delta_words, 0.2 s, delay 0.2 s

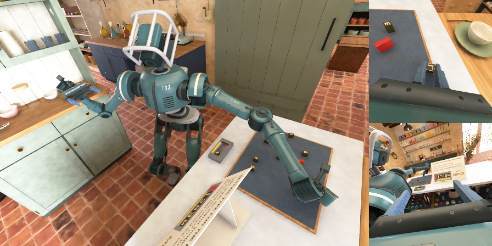R -521 372 716, 85 7 -52, -52 4 -85, 110. L 479 674 343, 69 63 35, 44 1 -90, 21. Base. Camera 1516, -7 64 77, 99 11 0

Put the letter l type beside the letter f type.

R right 0 L right 1 up 19 close 9 B500500500
